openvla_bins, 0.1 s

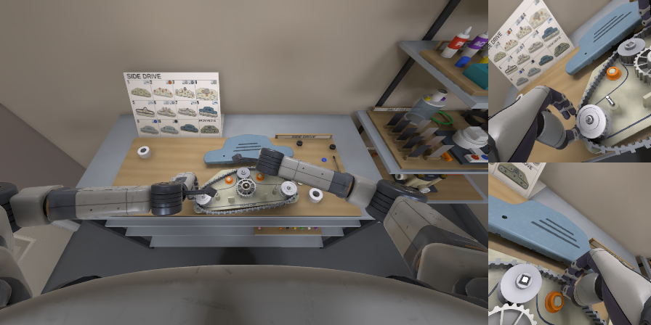R 75 24 743, 0 58 82, 14 -81 57, 0, tips 16 38 124, 23 54 125, 7 51 124, -11 43 56, -22 41 51. L -183 112 651, 0 58 82, 11 81 -57, 21, tips 15 -29 124, 23 -65 125, 6 -65 125, -10 -40 66, -22 -39 60. Base. Head 0 54. Camera 675, 0 -58 -81

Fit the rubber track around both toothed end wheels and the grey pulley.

132 129 122 129 128 128 0 128 128 128 128 128 128 128 128 128 128 128 128 128 128 128 128 128 128 128 128 128 57 128 128 128 128 128 128 128 128 128 128 128 128 128 128 128 128 128 128 128 128
